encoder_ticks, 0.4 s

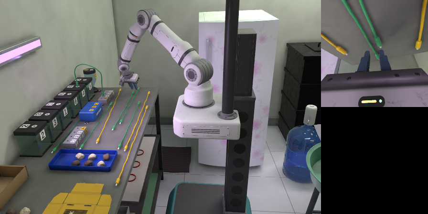R joints 33 49 97 -56 35 -64, 509 -423 846, -11 -51 -86, 98 -21 0, 21. Torso joints 518. Base. Camera 7 1367 1518, 17 -90 -41, -99 -16 -5
2427,2604,3150,1411,2452,1322,21,518,0,0,2048

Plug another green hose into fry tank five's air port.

2437,2606,3226,1010,2448,1577,21,518,0,0,2048
